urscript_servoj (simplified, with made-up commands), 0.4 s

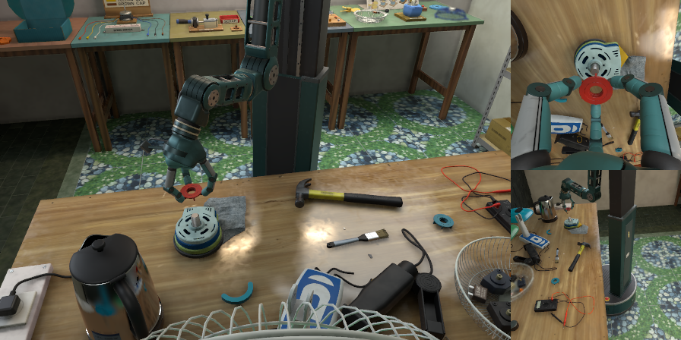R joints 5 1 106 -6 -70 -170, 436 -41 182, -5 1 -100, -97 25 5, 51, tips 0 -34 153, 30 17 152, -29 17 152. Torso joints 829. Base. Camera 1024 409 766, -73 -34 -59, -42 91 0
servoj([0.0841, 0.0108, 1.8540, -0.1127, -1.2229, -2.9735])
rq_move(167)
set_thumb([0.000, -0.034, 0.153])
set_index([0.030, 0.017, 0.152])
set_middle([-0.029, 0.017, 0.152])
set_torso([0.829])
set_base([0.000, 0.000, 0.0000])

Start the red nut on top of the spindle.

servoj([0.0813, -0.0007, 1.7477, -0.1207, -1.1034, -2.9553])
rq_move(192)
set_thumb([0.000, -0.026, 0.150])
set_index([0.019, 0.011, 0.149])
set_middle([-0.019, 0.010, 0.148])
set_base([0.000, 0.000, 0.0003])
